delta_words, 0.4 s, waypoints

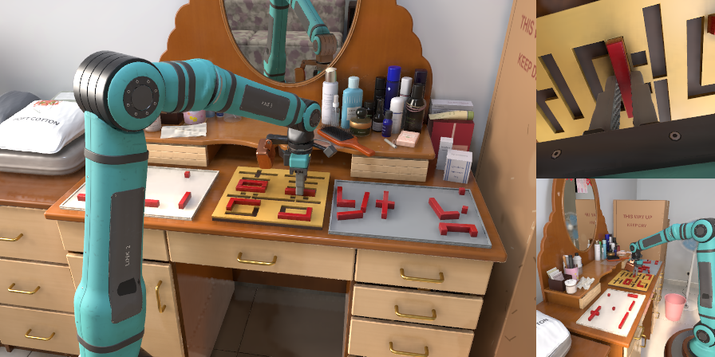R 79 659 1153, 0 100 0, -18 0 -98, 13. Camera 696, -1 48 88, 100 2 0

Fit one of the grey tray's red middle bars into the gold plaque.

R down 6 close 13
